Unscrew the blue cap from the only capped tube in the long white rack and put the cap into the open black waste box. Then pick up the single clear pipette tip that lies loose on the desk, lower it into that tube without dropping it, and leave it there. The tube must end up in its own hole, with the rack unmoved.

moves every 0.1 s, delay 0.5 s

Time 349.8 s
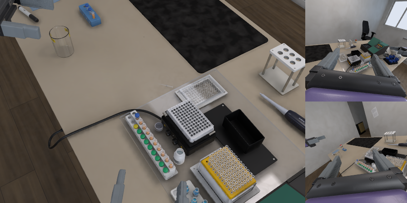C554 R498622302510510599597520488094e474617166 L440603389599514492492498400094e317640378

hold
R500502500 L500502500
R500509500e500509500 L500509500e500509500
R500518500e500518500 L500518500e500518500
R500527500e500526500 L500527500e500526499
R500531500e500527500 L500531500e499529498
R500531500e500526500 L500530500e499528498
R500527500e500525500 L500527500e500526499
R500524500e500525500 L500525500e500525500
R500522500e500525500 L500523500e500524501
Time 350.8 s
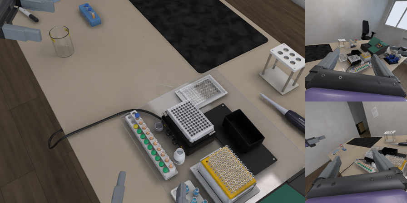C554 R498624302510510599597520488094e474619166 L440606389599514492492498400094e317643377

R500517500e500524500 L500517500e502521503
L500509500
hold
hold
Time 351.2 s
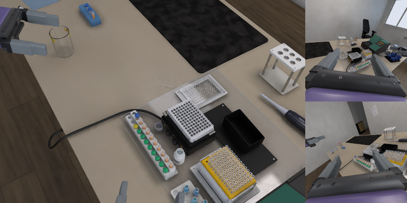C554 R498635302510510599597520488094e474628166 L440616389599514492492498400094e316653377

hold
hold
R500501500 L503503499502500503500
L508507498505501507500
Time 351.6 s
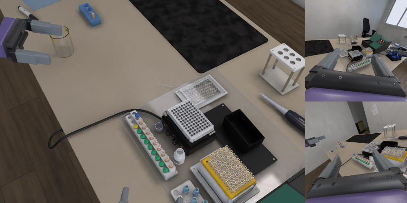C554 R498641302510510599597520488094e474636166 L440623389599514492492498400094e317660378

L516513496511502513500
L524519494516504519500
L530524492519506525500
L534527491521508528500
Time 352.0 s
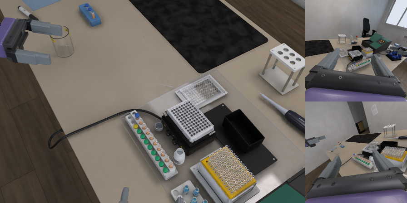C554 R498641302510510599597520488094e474636166 L440623389599514492492498400094e317660378

L535528491521510530500
L535528491520512530460
L535528491519513530460
L535528491518515530470
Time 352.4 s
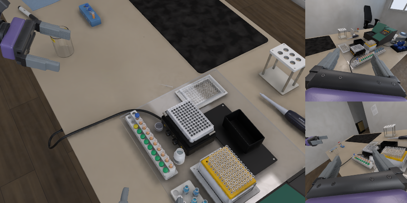C554 R498641302510510599597520488094e474637166 L445627388596528492490508401094e320653383

L535528491516516530500
L535528491515518530500
L535528491513519530500
L535529491511520529500
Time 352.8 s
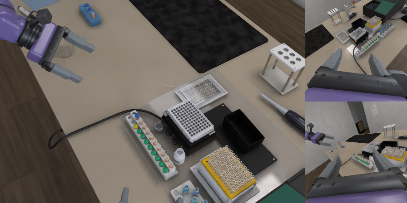C554 R498642302511510599597520488094e474637166 L458638385576565493469527409064e335632395

L534535491509519529500
L532541491507519527500
L526540492505516522500
L519534494503512516500
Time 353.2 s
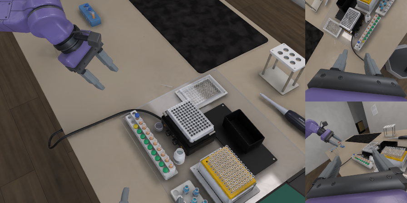C554 R498642302511510599597520488094e474637166 L471648382546589496441527424049e360613397

L510521498501506509500
L504510500
L501503501
hold
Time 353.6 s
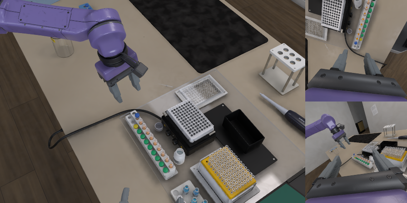C554 R498642302511510599597520488094e474637166 L482660379511599499419508442049e389604389

hold
L500507500501500500478
L500516500
L500528500
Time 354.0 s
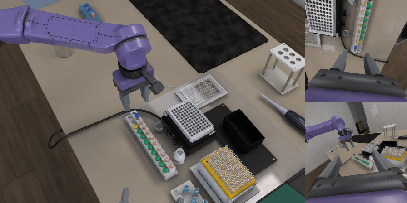C554 R498642302510510599597520488094e474637166 L486668378500600499414499449049e403606383

L500535500
L500534501
L500527501
L500518500
L500511499
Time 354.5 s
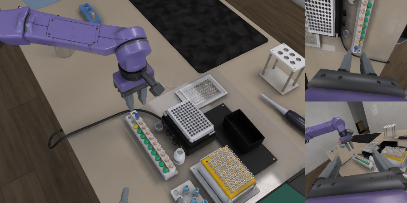C554 R498641302510510599597520488094e474637166 L486670378500600500414500449027e403607384

L500505500
hold
hold
hold
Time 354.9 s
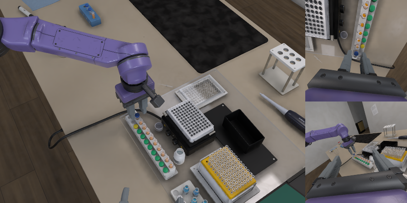C554 R498642302510510599597521488094e474637166 L486681378500600500414500449027e404612385

L500500500500500500480
hold
hold
hold
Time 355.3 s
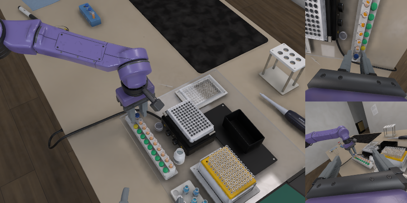C554 R498642302510510599597520488094e474637166 L486684378500600500414500449027e405613386

hold
hold
R502504503497499499460 L500498500
R505509507493498499460 L499495500
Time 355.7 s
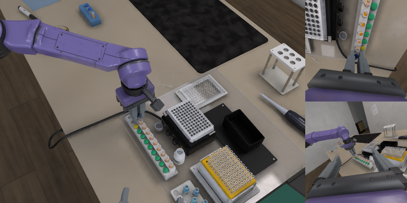C554 R498642302510510599597520488094e474637166 L486684378500600500414500449013e405613386

R510518514486496498460 L500491500
R514526521480495496464 L500488500
R516531525477494495500 L500485500
R517531525478493495500 L500483500
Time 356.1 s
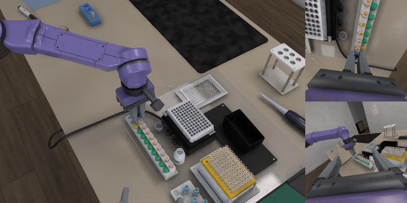C554 R498642302510510599597520488094e474637166 L486684378500600500414500449013e405613386

R514525521485494496500 L499480500
R511518517493495496500 L500475499499501500500
R508512513500496496500 L501467498500502500500
R507509510505497497500 L503461495500505500500
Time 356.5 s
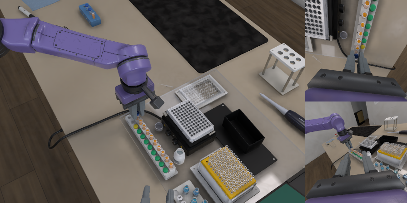C554 R501648308506527596598515489028e479629171 L486681378500600500414500449013e404612385

R506508509507497498500 L508465486500512500500
R506508509507497498500 L514475476500522500500
R506507510507497498500 L521487465500532500500
R506507510507498498500 L526495458500539500500
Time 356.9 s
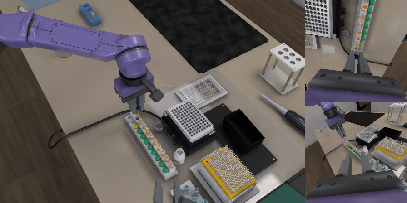C554 R506657315501543591599509495028e488620184 L486673378500600500414500449013e403609385

R506507509507498498500 L528499453500544500500
R506507509507498498500 L529500451500545500500
R506507509508498498500 L530500451500546499500
R506507510508498498500 L529500452500545500500
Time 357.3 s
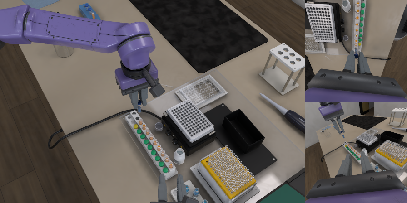C554 R508660319499536593600506499028e491626186 L490662372500600500406500465013e405604381

R506507509507498498500 L528500453500544500500
R505507509507498498500 L526500456500541499500
R504505507 L521501464499533499500
R503504505504499499500 L515500475499524499500
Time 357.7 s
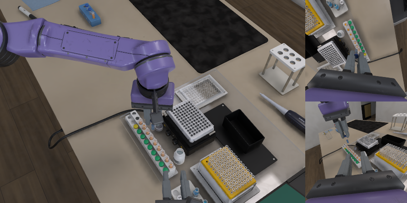C554 R510662322497528596600503503028e493634188 L499661356499600500401499517013e415604371

L508500486500514500500
hold
L501500499
hold
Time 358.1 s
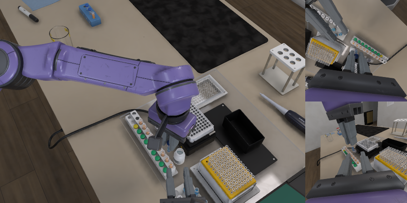C554 R512665326495520598600501505028e494643191 L509662340499600500423499564013e426608357

R500500500
hold
R500500500500500500496
R500500502
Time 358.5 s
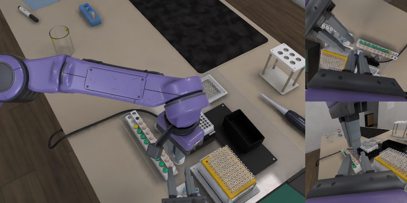C554 R513666327494518598600500506028e494647192 L512662335499600500435500576013e430610350

R499501506
R499502512
R498504517
R498504520
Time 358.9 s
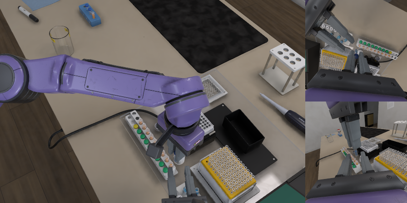C554 R513666327494518598600500506028e494647192 L512662335500600500435500576013e430610350

R498505520
R499503517
R499502512e503506511
R499501506
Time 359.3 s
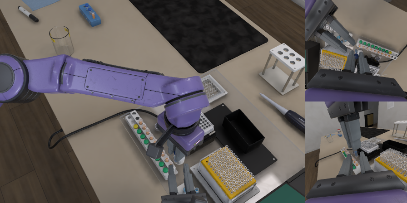C554 R513666328494518598600500506024e495648193 L512662335500600500435499576013e430610350

hold
R500500500
R500499500500500500482
hold
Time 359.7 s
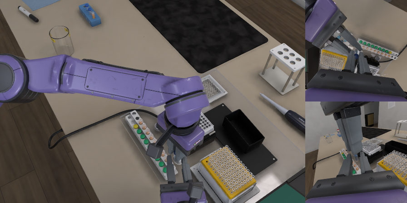C554 R512668336494518598600500506024e497649200 L512662335500600500435499576013e430610350

hold
hold
hold
hold
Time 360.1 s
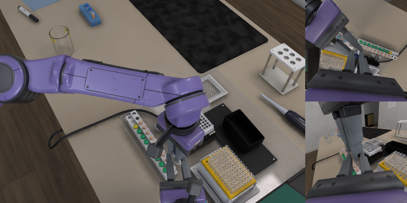C554 R512668337494518598600500506024e498650201 L512662335500600500435499576013e430610350

L500500500500477500500
L500500500500454500500
L500500500500438500500
L500500500500434500500
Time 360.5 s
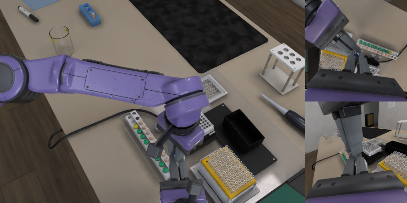C554 R512668337494518598600500506010e498650201 L512662335500600500435499576013e430610350

L500499500500433499500
L500499500500433499500
L500499500500433500500
L500500500500433500500
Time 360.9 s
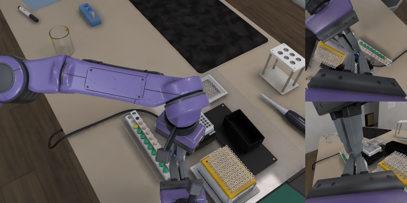C554 R512668337494518598600500506010e498650201 L512662335499600500414499551013e430610350

L500500500500433500500
L500500500500433500500
L500499500500433500500
L500499500500433500500
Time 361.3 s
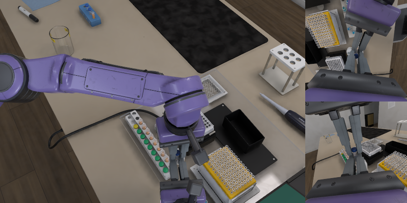C554 R512668337494518598600500506010e498650201 L512661335500600500404500473013e430610350

L500500500500433500500
L500500500500433500500e499497499
L500500500500433500500
L500499500500433500500
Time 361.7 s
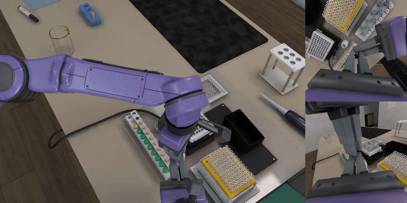C554 R512668337494518598600500506010e498650201 L512661335500600500454500411013e430610350

L500500500500433500500
L500500500500433500500
L500500500500433500500
L500499500500433500500
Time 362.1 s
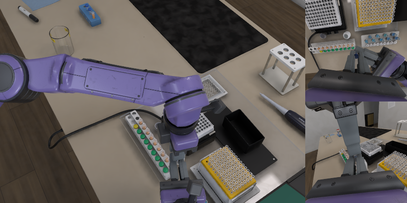C554 R512668337494518598600500506010e498650201 L512661335500600500533500406013e430610350

L500499500500433500500
L500500500500432500500
L500500500500432500500
L500500500500433500500
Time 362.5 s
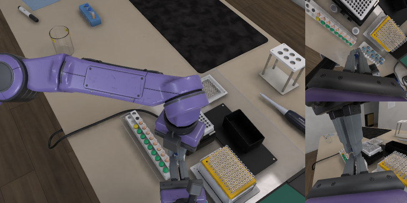C554 R512668337494518598600500506010e498650201 L512661335500600500587500450013e430610350

L500500500500433500500
L500499500500433500500
L500499500499433500500
L500500500499436500514e501498498
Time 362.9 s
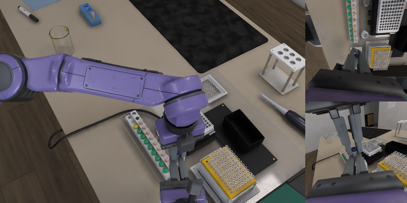C554 R512668337494518598600500506010e498650201 L512661335500600500592500539013e430610350

L500500500499455500506
L500500500500477500500
hold
hold
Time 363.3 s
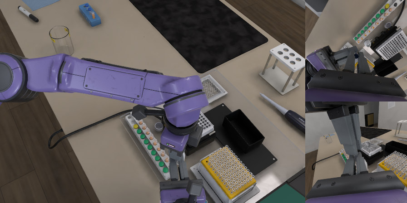C554 R512668337494518598600500506010e498650201 L512661335500600500534500594013e430610350

hold
L500500500500504500500
L500500500500523500500
L500500500500545500500
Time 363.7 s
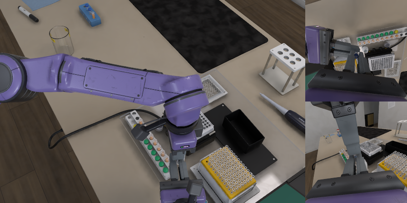C554 R512668337494518598600500506010e498650201 L512661335500600500485500599017e429609350

L500500500500561500500
L500500501500567500500
L500500501500568500500
L499499500500568500500
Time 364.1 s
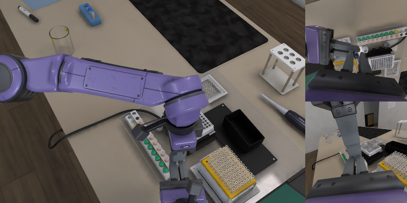C554 R512668337494518598600500506010e498650201 L512661335500600500488500599019e429609350

L499499500500568500500
L500500500500565500500
L500500500500546499500
hold
